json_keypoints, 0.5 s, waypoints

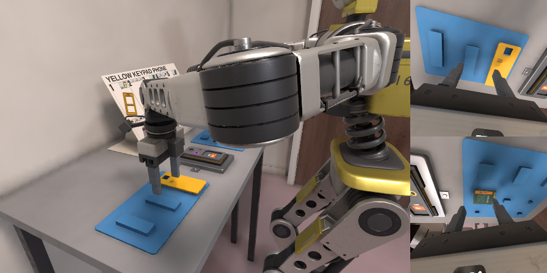R 402 -60 54, -31 -9 -95, 28 -96 0, 60. L 415 299 52, 0 0 -100, -9 -100 0, 66. Base. Camera 157 700 362, 33 -86 -39, -93 -35 -2
{"right": {"points": [439.4, -48.9, 167.9, 391.4, -21.1, 54.2, 413.6, -98.0, 54.2]}, "left": {"points": [414.5, 299.3, 172.3, 411.0, 255.7, 52.5, 418.5, 341.8, 52.1]}, "base": [0.0, 0.0, 0.000]}

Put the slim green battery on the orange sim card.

{"right": {"points": [449.9, -82.3, 147.6, 409.8, -36.9, 35.4, 403.5, -122.7, 35.9]}, "left": {"points": [414.5, 299.2, 172.4, 411.0, 255.6, 52.6, 418.5, 341.7, 52.2]}, "base": [0.1, -0.1, 0.000]}
